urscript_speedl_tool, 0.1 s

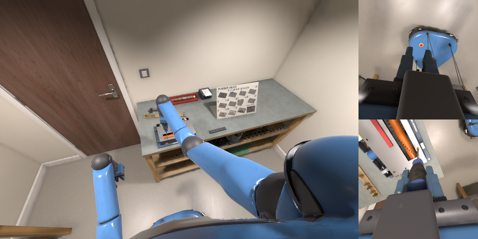R -94 704 553, -1 100 0, -1 0 -100, 30. L -331 762 227, 0 100 0, 96 0 27, 22. Base. Head -16 49. Camera 1766, 0 76 66, 100 0 0

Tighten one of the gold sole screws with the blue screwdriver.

speedl(in_tool([0.004, 0.002, -0.002, -0.02, -0.01, -2.13]), a=5) # right
rq_move(255) # right
speedl(in_tool([0.000, 0.000, 0.000, 0.00, 0.00, 0.00]), a=5) # left
rq_move(196) # left
set_base([0.000, 0.000, 0.00])
set_head([0.00, 0.00])
